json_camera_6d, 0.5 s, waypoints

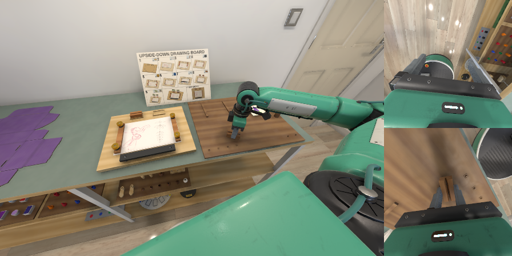R 199 24 609, 0 70 71, -30 68 -67, 29. L -612 438 190, 1 69 72, -21 -70 68, 110. Base. Head -23 46. Camera 486, 0 -70 -72
{"right": {"position": [0.199, 0.024, 0.609], "rotation": [0.954, 0.215, -0.208, -0.299, 0.680, -0.669], "gripper": 0.029}, "left": {"position": [-0.612, 0.438, 0.190], "rotation": [-0.977, 0.160, -0.139, -0.212, -0.702, 0.680], "gripper": 0.110}, "base": [0.000, 0.000, 0.000], "head": [-0.404, 0.797]}

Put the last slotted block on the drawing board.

{"right": {"position": [0.145, -0.026, 0.592], "rotation": [0.975, 0.161, -0.152, -0.221, 0.695, -0.684], "gripper": 0.019}, "left": {"position": [-0.612, 0.438, 0.190], "rotation": [-0.977, 0.160, -0.140, -0.212, -0.701, 0.681], "gripper": 0.110}, "base": [0.000, 0.000, 0.000], "head": [-0.403, 0.797]}
